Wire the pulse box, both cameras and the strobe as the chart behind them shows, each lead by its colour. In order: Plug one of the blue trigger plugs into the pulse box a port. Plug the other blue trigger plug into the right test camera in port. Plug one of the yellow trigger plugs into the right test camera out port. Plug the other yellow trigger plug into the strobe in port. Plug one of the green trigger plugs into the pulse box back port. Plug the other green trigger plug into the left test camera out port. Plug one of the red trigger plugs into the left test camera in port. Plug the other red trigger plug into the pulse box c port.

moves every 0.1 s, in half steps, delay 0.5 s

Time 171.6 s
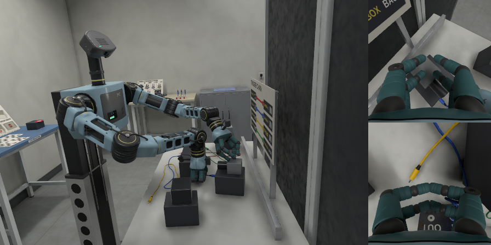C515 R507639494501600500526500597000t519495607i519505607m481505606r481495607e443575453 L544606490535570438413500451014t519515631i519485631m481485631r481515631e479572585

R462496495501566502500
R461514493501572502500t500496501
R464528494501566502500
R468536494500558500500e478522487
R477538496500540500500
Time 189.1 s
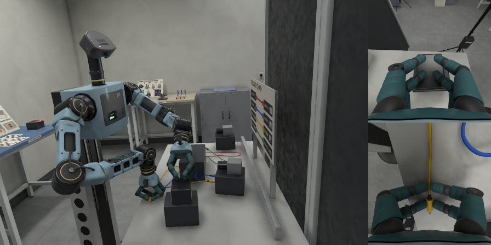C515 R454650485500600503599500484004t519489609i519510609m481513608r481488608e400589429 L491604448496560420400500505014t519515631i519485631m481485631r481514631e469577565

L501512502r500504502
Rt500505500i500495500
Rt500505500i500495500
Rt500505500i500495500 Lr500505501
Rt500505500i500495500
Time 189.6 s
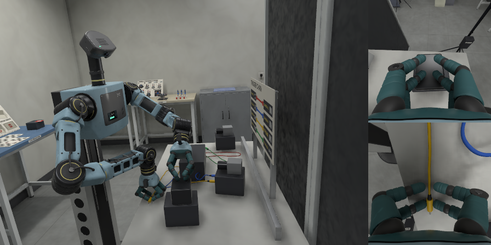C515 R454650485500600503599500484010t519487609i519513609m481513608r481487608e400589429 L491604449496560420400500505014t519515631i519485631m481485631r481514631e469577565

Rt500506499i500494499 Lm500499500
Rt500502498i500497497m500498499r500502499
Rt500504496i500494495m500495497r500505497
hold
Rt500504497m500496498r500504498
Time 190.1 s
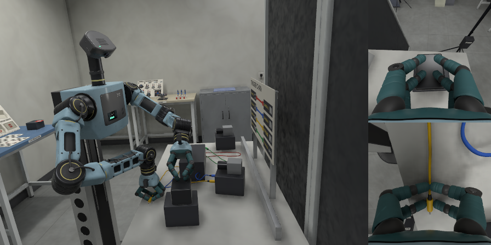C515 R454650485500600503599500484000t519493610i519508610m481513609r481487609e400589429 L491604449496560420400500505014t519515631i519485631m481486631r481514631e469577565

Lr500505502
hold
Lm500498501
R497498499
R497492499
R499478496500498500500
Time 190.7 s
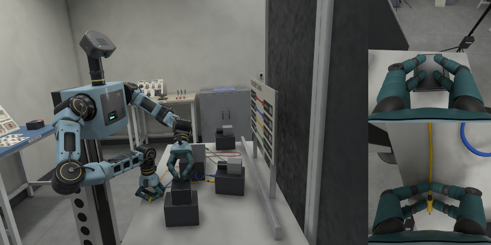C515 R454650485500600504599500484000t519494610i519508610m481512608r481488608e400589429 L491604448496560420400500505014t519515631i519485631m481486631r481515631e469577565

R500464494499494498500 Lr500506502
R499456485499480498500
R495456474497460499500
R493464462496440499500 Lm500497501
R492472454494426500500
R494480447494420500500
R493486445496418499500
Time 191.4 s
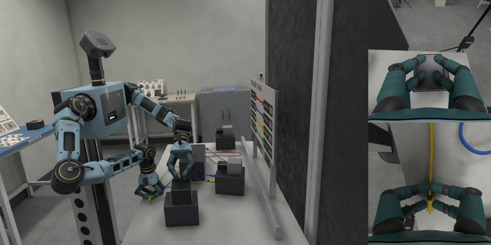C515 R453647484500600504599500486000t519494610i519508610m481512608r481488608e400588427 L491604448496560420400500505014t519515631i519485631m481486631r481515631e469577565

R494490443498418501500
R495494440498416501500
R497494437498416501500 Lr500507503
R498496437498416501500
R501498438498416501500
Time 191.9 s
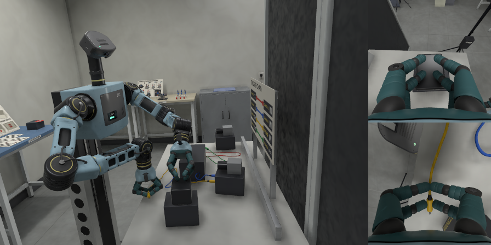C515 R452640476501600501596499528000t519494610i519508610m481512608r481488608e398580421 L491604448496560420400500505014t519515631i519485631m481485631r481515631e469577565

R505500437498416501500 Lm500497501
R511502441498420501500
R514504444498428501500 Lm500497501
R520506456498444501500 L501510502r500508502
R525508470500464500500
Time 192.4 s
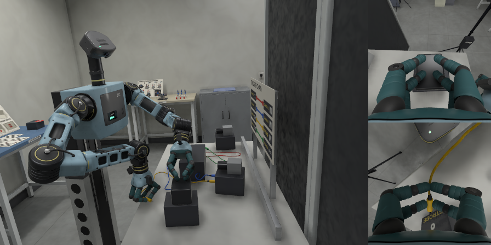C515 R451638463500600500561500579000t519494610i519508610m481512608r481489608e393569416 L491604449496560420400500505014t519515631i519485631m481485631r481514631e469577565

R523506481499482498500
hold
R506500498 Lr500508503
Lm500496502
hold
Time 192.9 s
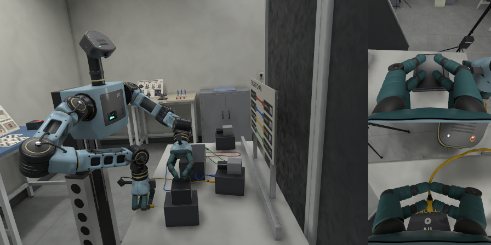C515 R453639450500600500510500600000t519494610i519508610m481512608r481489608e390564414 L491604449496560420400500505014t519515631i519485631m481485631r481514631e469577565

hold
R504500501499500503500 Lr500509502
R512498498500498506500
R518498498500498506500 Lm500495501
R519498500
R517500500
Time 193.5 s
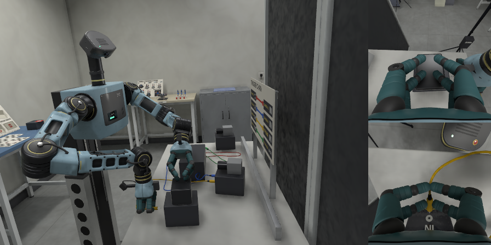C515 R457640448500600500502500600000t519494610i519508610m481512608r481489608e391565414 L491604449496560420400500505014t519515631i519485631m481485631r481515631e469577565

R515500501
R511500502
R507498502
hold
hold
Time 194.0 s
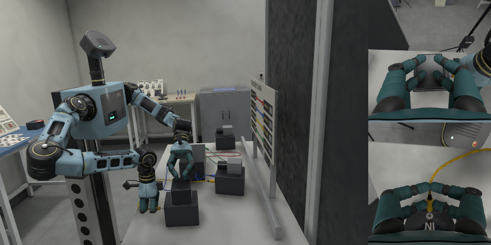C515 R460640447497600500501500600000t519494610i519508610m481512608r481489608e394567415 L491604448496560420400500505014t519515631i519485631m481485631r481515631e469577565

hold
R502500499t500505496i500492495m500495497r500505497
R504500501t500508493i500487490m500490493r500510493
R509498501t500511490i500482485m500485488r500515488
R511498502t500511491i500484486m500486489r500514489 Lm500495502
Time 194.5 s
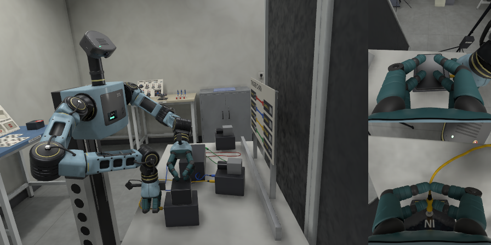C515 R461640447497600500501500600000t519494610i519508610m481512608r481489608e396568415 L491604448496560420400500505014t519515631i519485631m481485631r481515631e469577565

R515498501t500509493i500487489m500490492r500511492
R517500500t500507495i500490492m500493495r500508495
R517500500t500505497i500493495m500496498r500505497 L501512502
R515500501t500503498i500495497m500499499r500502499 L501512502m500495501
R513500502
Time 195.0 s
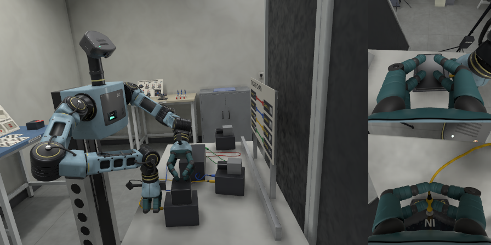C515 R462640447497600500501500600000t519494609i519506609m481510607r481490608e396568415 L491604448496560420400500505014t519515631i519485631m481485631r481515631e469577565

Lm500496501
R500500500 Lr500507503
R494500500
hold
Lm500497501
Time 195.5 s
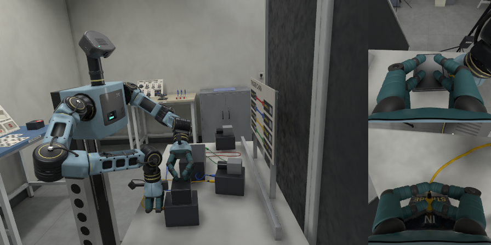C515 R464639447498600500501500600000t519494609i519507610m481510608r481489608e398569416 L491604449496560420400500505014t519515631i519485631m481484631r481516631e469577565

R496500501 Lr500506502
Lm500498501r500505502
L501510502
Lm500499501
Rt500500498i500498497m500501500r500501499 Lr500504502
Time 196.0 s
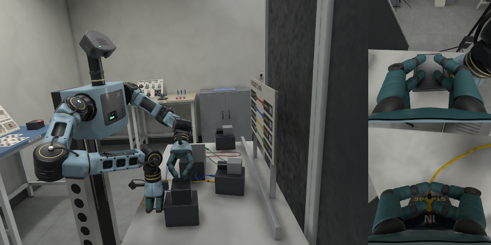C515 R464639447498600500501500600000t519494610i519507610m481510607r481489608e398569416 L491604449496560420400499505014t519515631i519485631m481483631r481517632e469577565

R498500501t500494499i500504498m500503501r500497500 Lr500504501
R498498501t500491500i500508499m500505502r500495501 Lm500499500r500503501
R500492500t500491500i500509499m500505502r500495501 L499508504
R499472496500502500500i500506500 L500492519
R496450489499504496500t500498500 L502476542m500501500r500502501
R497432474492508477500 L506464581506498498500r500502500
R498424460482514457500 L508462616511494496500r500498499
R503428450472518440500 L508472640517490494500r500497499
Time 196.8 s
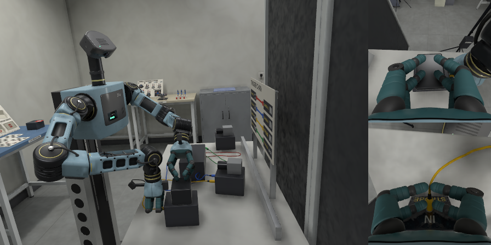C515 R464639447497600500501500600004t519489609i519510609m481512608r481487608e397569416 L491604449496560420400500505014t519515631i519485631m481484632r481517632e469577565

R504438445467518433500 L508482646523488492500r500497499e527490611
R509440437468520435500 L511492647526486490500e522482607
R512436428473522444500 L513496646531486491500e516476603
R514426414484528461500 L513500646531484491500e507476597
R515420405494532479500 L512502645533484490500
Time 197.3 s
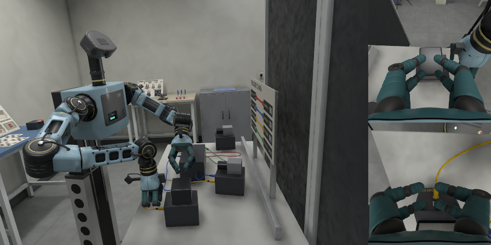C515 R465629443508600495506504600016t519484609i519516609m481516609r481484609e391562413 L492600459498563422400501503014t519515631i519485631m481484632r481518632e473578575

R512420404501534491500 L513504646533482490500
R511428413506532494500 L513504646533482490500
R510444433506528494500 L511506647533482490500
R507460455508524493500 L510508645535484490500
R502478476 L510510645535484490500e475466584
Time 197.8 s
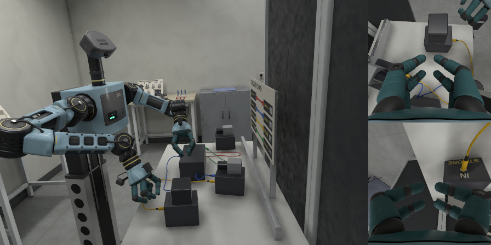C515 R468615427546584471527518595015t519484609i519516609m481516609r481484609e376546412 L495598490510575435401508494014t519515631i519485631m481484632r481516631e477575599

R499490492 L513512646535482490500e470464583
L513514646533482490500e462464584
R499498503 L511514647533482490500e456466580
L510516645531484491500e449466576
L510518645531484491500e442464576
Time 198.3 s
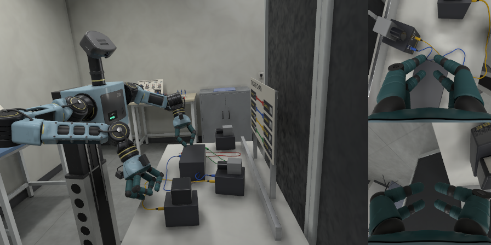C515 R470601410544582464549512587015t519484609i519516609m481516609r481484609e373540412 L498599521524586456403518484014t519515631i519485631m481484632r481516631e474571619

L510522645529484492500e435464572
L509524643527484492500e430458570
L510528634521488494500
L510530622516492496500
L507534597
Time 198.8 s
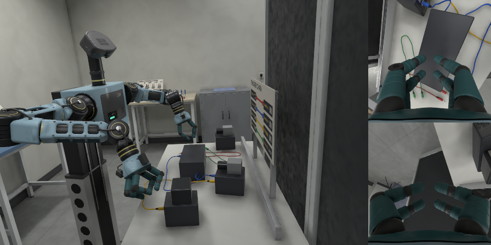C515 R470600408543582464551511585015t519484609i519516609m481516609r481484609e373540412 L501603552535592480407530478014t519515631i519485631m481484632r481516631e466563638

L504534571506498498500
L500524542
L499512520
hold
hold
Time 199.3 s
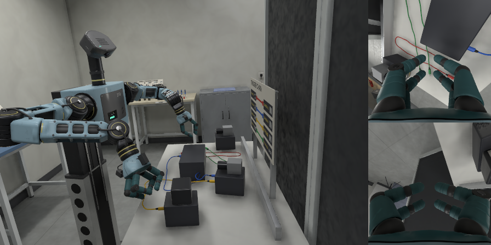C515 R470600408543582464551511585015t519484609i519516609m481516609r481484609e373540412 L503608582540591499411539475014t519515631i519485631m481484632r481516631e450554653

hold
hold
hold
R496498501
hold
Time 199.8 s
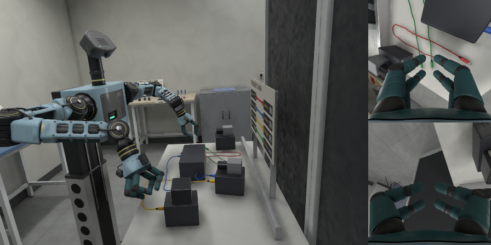C515 R470600408543582463551511585015t519484609i519516609m481516609r481484609e373540412 L504613591541591501412540476014t519515631i519485631m481484632r481516631e444550656

hold
hold
Li500499500
Lt500507502i500492502m500493502r500507502
Lt500524504i500476504m500477504r500523504
Lt500539502i500461502m500460502r500539502
Lt500540498i500459499m500458498r500543498
Lt500529496i500468496m500468496r500532496
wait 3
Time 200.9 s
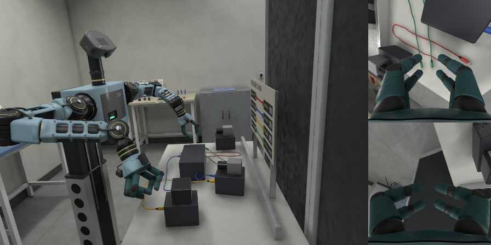C515 R470600408543582463551511585015t519484609i519516609m481516609r481484609e373540412 L504613591541591501412540476041t519530635i519472634m481472635r481528634e444550656

L513510519501498491500t500494499i500505499m500505499r500495499
L526524537502494487500t500488500i500511500m500512500r500489500
L536550553498490494500i500511500r500489500
L537572555493488509500t500489500i500511500m500510500r500489500
L532580548483490536500t500490499i500511499m500509499r500489499
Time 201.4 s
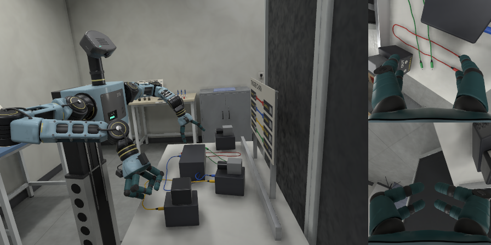C515 R470600408543582463551511585015t519484609i519516609m481516609r481484609e373540412 L504613591541591501412540476112t519566632i519435631m481435632r481565632e444550656

L524576536475494556500t500490497i500511498m500509499r500490498
L517570524473496561500t500489490i500511491m500510495r500489492
L512568515475498554500t500483483i500515485m500511488r500486485
L508562510483500536500t500485484i500516483m500517482r500484483
L503554508t500489488i500513486m500514484r500487486
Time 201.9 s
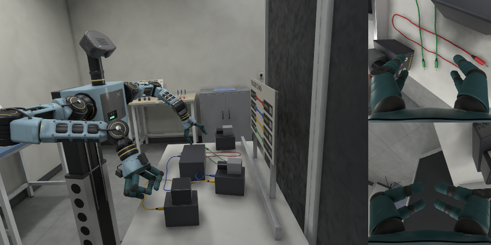C515 R470600408543582463551511585015t519484609i519516609m481516609r481484609e373540412 L510622600541591502413540470088t519552632i519448631m481447632r481553632e443550657

L499534504t500492493i500509490m500511488r500490490
Lt500492496i500508494m500509492r500491494
Lt500490498i500509497m500508496r500492497
Lt500494499i500509499m500510498r500491498
Lt500496500i500505500m500505500r500494500
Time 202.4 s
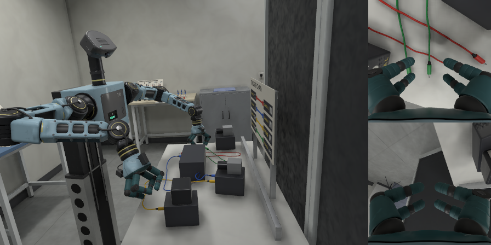C515 R470600409543582463551511585015t519484609i519516609m481516609r481484609e373540412 L514638604505599487406500465044t519529614i519469617m481466619r481532617e450558652

Lt500498500i500504500m500505500r500496500
Lt500498499i500502498m500502498r500498498
Lt500499500i500501499m500502499r500498499
Li500501500m500502500r500499500
Li500500501m500501501
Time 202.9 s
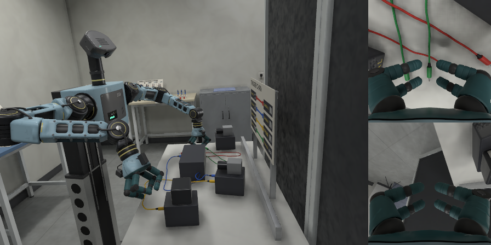C515 R470600409543582463551511585015t519484609i519516609m481516609r481484609e373540412 L513641604504599486406499465020t519518609i519481609m481480609r481519609e451560651

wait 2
L499516498502498499500
L499532496502496499500
L499542496
L500538500
L498530501
L498522501
hold
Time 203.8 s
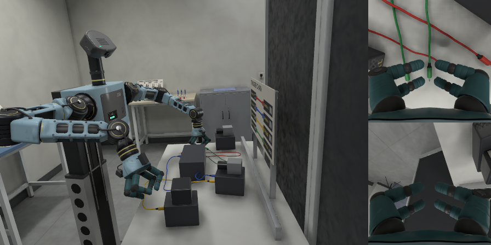C515 R470600409543582463551511585015t519484609i519516609m481516609r481484609e373540412 L514641604505599487407500464016t519516609i519484609m481484609r481516609e451560651

L498506501
hold
hold
Lt500495500i500505500m500504501r500496501
hold
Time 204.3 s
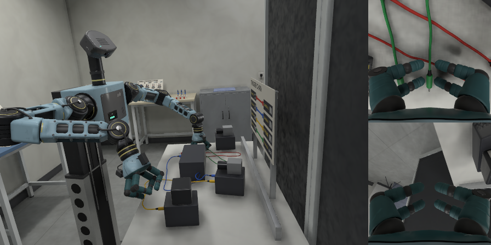C515 R470600409543582463551511585015t519484609i519516609m481516609r481484609e373540412 L514649604505599487407500463016t519516609i519484609m481484609r481516609e452563649

Lt500495500i500505500m500504501r500496501
Lt500495500i500505500
Lt500495500i500505500m500499501r500501501
Lt500495500i500505500
Lt500496500i500505500
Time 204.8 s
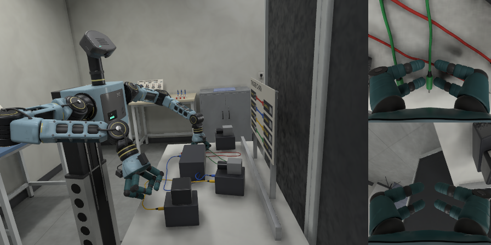C515 R470600408543582463551511585015t519484609i519516609m481516609r481484609e373540412 L514649604505599488407500463012t519513609i519486609m481486608r481514608e453564649

Lt500499499i500502499m500502499r500498499
Lt500498498i500504497m500505498r500495498
hold
hold
hold
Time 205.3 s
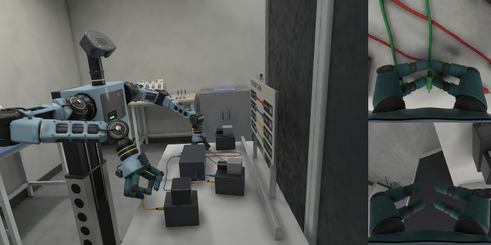C515 R470600408543582463551511585015t519484609i519516609m481516609r481484609e373540412 L514649604505599488407500463000t519506609i519492609m481488608r481512608e453564649

hold
hold
hold
hold
hold
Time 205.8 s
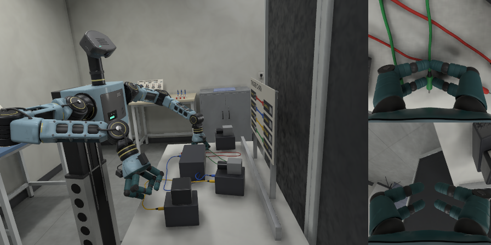C515 R470600408543582463551511585015t519484609i519516609m481516609r481484609e373540412 L514649604505599488407500463000t519506609i519493609m481489608r481511608e453564649

hold
hold
hold
hold
hold
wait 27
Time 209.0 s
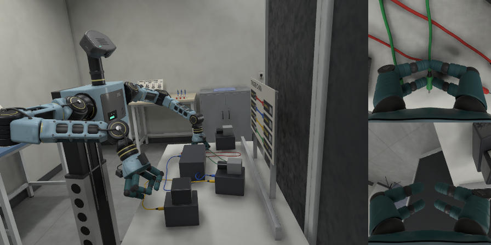C515 R470600408543582463551511585015t519484609i519516609m481516609r481484609e373540412 L514649604505599488407500463000t519506609i519493609m481489608r481511608e453564649

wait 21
L496496501
L494488500
L485472499
L473456495499502498500r500495498
L451440488502514493500
L429432479506528487500
L409428467511542483500
L395430457515554484500
L390438448516562492500
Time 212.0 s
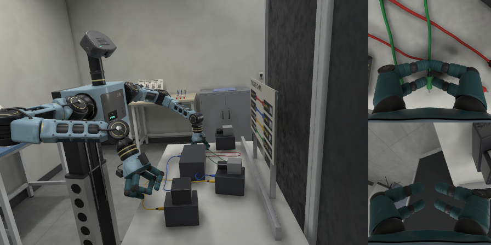C515 R470600409543582463551511585015t519484609i519516609m481516609r481484609e373540412 L513648604505599488407500463000t519506609i519493609m481489609r481511609e452563650

L391446439518568502500
L395456434516570515500
L401464427514572521500
L408472421511574519500e552542468
L413480412509578512500
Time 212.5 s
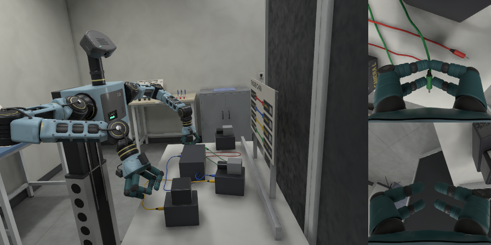C515 R470600409543582463551511585015t519484609i519516609m481516609r481484609e373540412 L498634598512599491402511484000t519506609i519493609m481488609r481511609e444553656

L419488406504580505500
L430496400501582504500t500497499m500503499
L443504395499582504500
L455514393500582506500i500504498
L468524388496580508500e569558390
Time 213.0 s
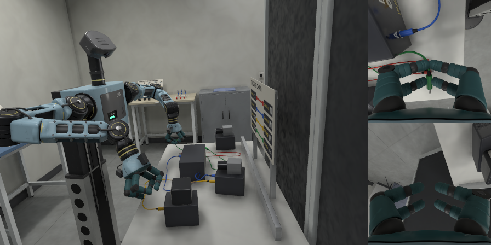C515 R470600408543582463551511585015t519484609i519516609m481516609r481484609e373540412 L476625584503600498406503535000t519506609i519493609m481488609r481511609e447555655

L480532386494578506500t500497498
L496540384493576509500i500505497m500501500r500499500
L510546386493572511500
L524548396495564510500
L533548409497550510500
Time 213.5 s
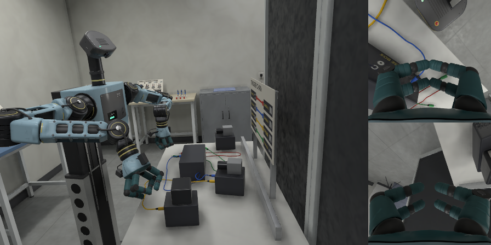C515 R470600408543582463551511585015t519484609i519516609m481516609r481484609e373540412 L462624562499600500444499583000t519505609i519493609m481493607r481507607e462569639

L537540431498532507500m500502499
L534530454r500498499
L523518477
hold
hold
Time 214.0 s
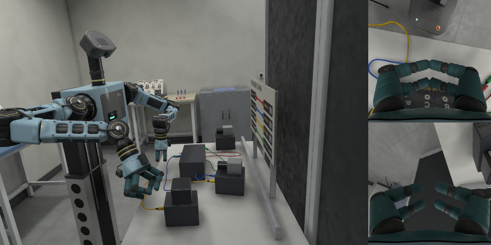C515 R470600408543582463551511585015t519484609i519516609m481516609r481484609e373540412 L461633538491600500496499600000t519505609i519493609m481493607r481507607e473578614

hold
hold
hold
hold
L499500504
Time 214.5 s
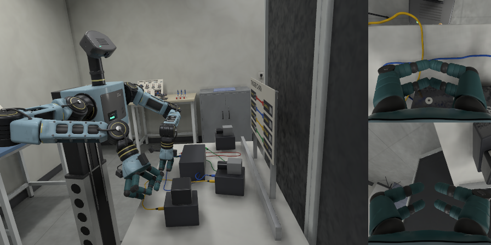C515 R470600408543582463551511585015t519484609i519516609m481516609r481484609e373540412 L467639527487599502510499599000t519505609i519493609m481493607r481507607e474580603

hold
L499500504
hold
hold
L498478513499500498500t500498499i500504498m500500499r500500499
L500458530496500495500t500503500i500498499m500496501r500504501
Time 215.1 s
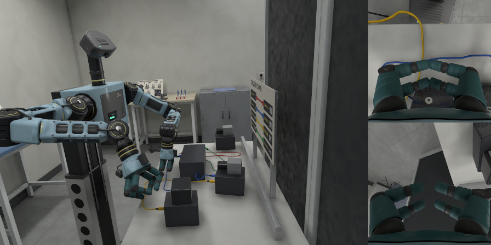C515 R470600408543582463551511585015t519484609i519516609m481516609r481484609e373540412 L468639527488599501510500600000t519505609i519493609m481493607r481507607e474580603

L501446561487500481500t500509500i500493500m500492502r500508502
L501448591480500469500t500510500i500491500m500492502r500509502
L502458616483502466500m500494501
L500470630494506470500
L501482633506512487500
L502492635514516503500
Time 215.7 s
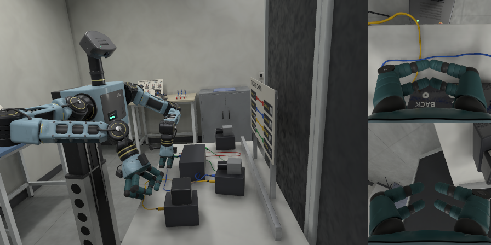C515 R470600408543582464551511585015t519484609i519516609m481516609r481484609e373540412 L468635530490599500510501599000t519507609i519492609m481491607r481508608e474579606

L502500635516518515500
L503510637515520518500
L502520635510520516500
L501532633506520511500
L500542619504520505500
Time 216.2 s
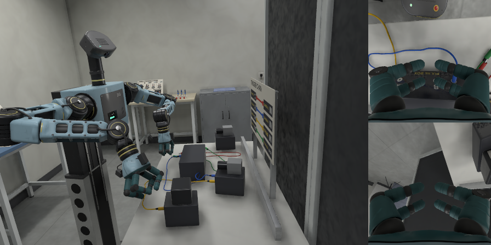C515 R470600409543582463551511585015t519484609i519516609m481516609r481484609e373540412 L469628555508599493515506599015t519516609i519484609m481484609r481516609e467570633

L500550600503516503500
L501550568503510501500
L500546540
L500530517
hold
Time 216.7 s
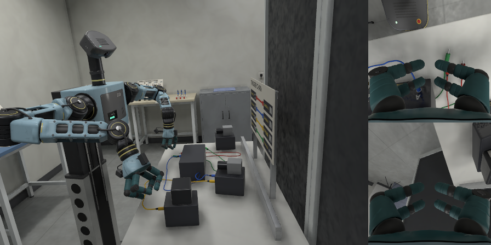C515 R470600408543582464551511585015t519484609i519516609m481516609r481484609e373540412 L470632584498600499529501596015t519516609i519484609m481484609r481516609e450557652

hold
hold
L498500501
hold
hold
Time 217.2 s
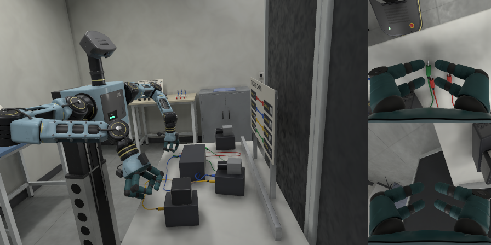C515 R470600408543582463551511585015t519484609i519516609m481516609r481484609e373540412 L470641595497600501535500594015t519516609i519484609m481484609r481516609e442553657

L497500499
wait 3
L501514497
L502530493501500502500
L502540495
L499538498
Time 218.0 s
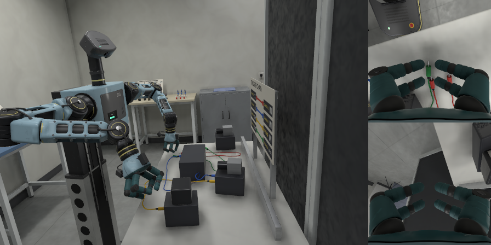C515 R470600408543582463551511585015t519484609i519516609m481516609r481484609e373540412 L470641595497600501535500594015t519516609i519484609m481484609r481516609e442553657

L498530501
L496522501
L498512501
hold
hold
hold
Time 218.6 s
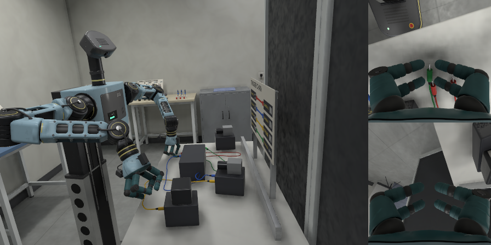C515 R470600408543582463551511585015t519484609i519516609m481516609r481484609e373540412 L470647594496600501535500594015t519516609i519484609m481484609r481516609e445556655

Lt500495500i500505500m500504501r500495501
L498502501
Lt500495500i500505500m500504501
L498502501t500495500i500505500m500500501r500500501
Lt500495500i500505500m500499500r500501500
Lt500495500i500505500
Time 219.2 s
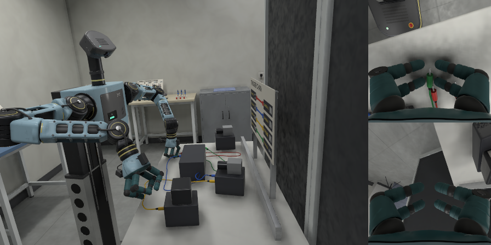C515 R470600408543582463551511585015t519484609i519516609m481516609r481484609e373540412 L470650594496600501535500594015t519516609i519484609m481485609r481516609e446558655

Lt500500499i500501499m500501500r500499500
Lt500499499i500502498m500503499r500497499
Lt500499498i500503497m500504498r500496498
Lt500498498m500505498r500495498
hold
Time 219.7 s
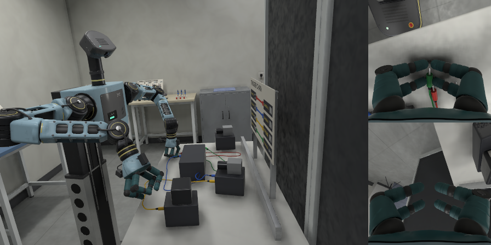C515 R470600408543582463551511585015t519484609i519516609m481516609r481484609e373540412 L470650594497600501535500594001t519508609i519491609m481488609r481512609e446558655

hold
L495494504500498500500t500497498i500504497m500506497r500494497
L491484503500494500500i500505496m500507496r500493496
L479474501500482500500
L470468494500468500500
L463468486500450500500
